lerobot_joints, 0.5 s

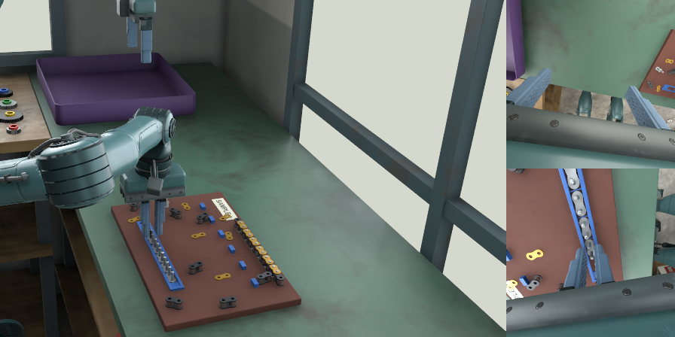R joints 119 44 -116 109 -71 80 -32, 430 -189 41, -1 0 -100, -100 0 1, 13. L joints 140 23 -127 64 -45 100 -150, 508 202 266, 0 0 -100, 0 -100 0, 110. Torso joints 265. Base. Camera 127 -1281 727, 38 82 -44, 92 -39 7
{"right_j1.pos": 119.3, "right_j2.pos": 43.8, "right_j3.pos": -115.9, "right_j4.pos": 108.5, "right_j5.pos": -71.2, "right_j6.pos": 79.8, "right_j7.pos": -31.6, "right_grip.pos": 12, "left_j1.pos": 140.1, "left_j2.pos": 22.9, "left_j3.pos": -127.0, "left_j4.pos": 63.8, "left_j5.pos": -44.7, "left_j6.pos": 100.3, "left_j7.pos": -150.2, "left_grip.pos": 100, "t1.pos": 265.3, "forward.pos": 0.0, "left.pos": 0.0, "turn_left.pos": 0.0}

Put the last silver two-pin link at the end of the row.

{"right_j1.pos": 118.7, "right_j2.pos": 30.8, "right_j3.pos": -114.1, "right_j4.pos": 97.3, "right_j5.pos": -66.6, "right_j6.pos": 79.6, "right_j7.pos": -21.6, "right_grip.pos": 15, "left_j1.pos": 140.1, "left_j2.pos": 23.0, "left_j3.pos": -127.1, "left_j4.pos": 64.0, "left_j5.pos": -44.7, "left_j6.pos": 100.2, "left_j7.pos": -150.2, "left_grip.pos": 100, "t1.pos": 266.1, "forward.pos": -0.1, "left.pos": 0.0, "turn_left.pos": 0.0}
